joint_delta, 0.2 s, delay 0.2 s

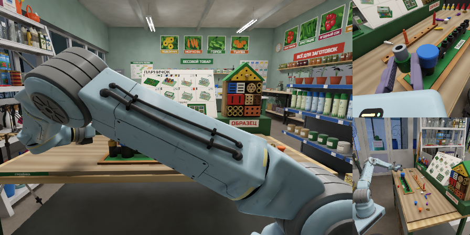R joints -41 60 -40 74 -81 101 -95, 653 26 135, 1 -100 -5, -100 -1 5, 26. Torso joints 449. Base. Camera 42 324 288, 67 -72 -18, -73 -69 0

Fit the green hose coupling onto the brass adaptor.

R485519480543473496563490 B500500500
